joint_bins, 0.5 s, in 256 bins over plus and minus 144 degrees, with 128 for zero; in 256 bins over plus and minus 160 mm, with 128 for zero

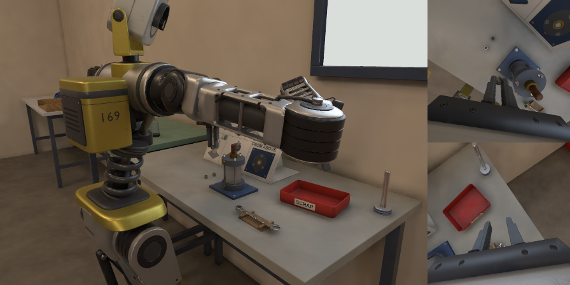R joints -12 82 13 135 -117 87 68, 362 -375 199, 37 -18 -91, -44 -90 0, 32. L joints 77 28 -81 111 -100 97 103, 376 63 163, 0 0 -100, 35 -94 0, 12. Torso joints 465. Base. Camera -364 -765 473, 64 72 -26, 74 -67 -2

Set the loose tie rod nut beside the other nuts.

128 128 128 128 128 128 128 75 121 138 119 130 119 117 84 0 128 128 128 128
